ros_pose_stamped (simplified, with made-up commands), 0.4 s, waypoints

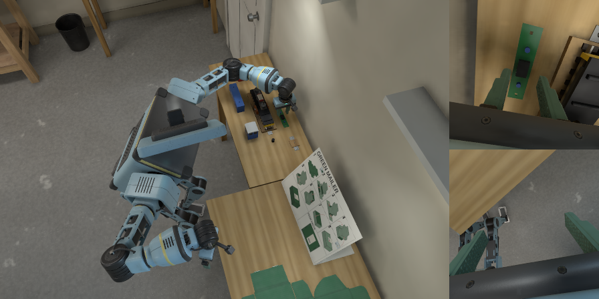R 350 -421 270, 0 0 -100, 0 -100 0, 110. L 540 436 48, 0 0 -100, -89 -45 0, 38. Base. Camera 535 -773 1645, -14 50 -86, 98 20 -4
right_pose: {position: {x: 0.3496, y: -0.4212, z: 0.2699}, orientation: {x: -1.000, y: 0.000, z: 0.000, w: 0.000}}
right_gripper: {position: 0.1100}
left_pose: {position: {x: 0.5396, y: 0.4364, z: 0.0481}, orientation: {x: -0.851, y: 0.525, z: 0.002, w: 0.001}}
left_gripper: {position: 0.0381}
base: {forward: 0.0000, left: 0.0000, turn_left: 0.000}

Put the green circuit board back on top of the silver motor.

right_pose: {position: {x: 0.3493, y: -0.4212, z: 0.2697}, orientation: {x: -1.000, y: 0.000, z: 0.000, w: 0.001}}
left_pose: {position: {x: 0.5413, y: 0.4371, z: 0.0301}, orientation: {x: -0.851, y: 0.525, z: -0.002, w: 0.003}}
base: {forward: 0.0000, left: 0.0001, turn_left: 0.000}
